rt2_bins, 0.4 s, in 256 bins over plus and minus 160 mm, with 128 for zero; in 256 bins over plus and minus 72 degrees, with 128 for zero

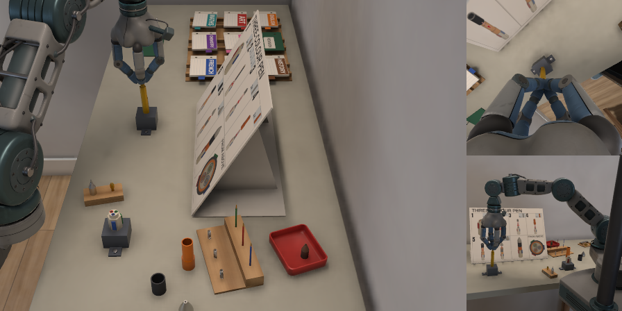R 450 358 141, 0 0 -100, -100 3 0, 0, tips 0 -9 156, 7 0 156, 0 10 157, -13 0 158. Camera 433 -806 798, 16 77 -61, 98 -20 1

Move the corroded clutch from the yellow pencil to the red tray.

0 127 127 136 128 128 128 255 128 128 129 128 128 129 128 128 128 128 128 127
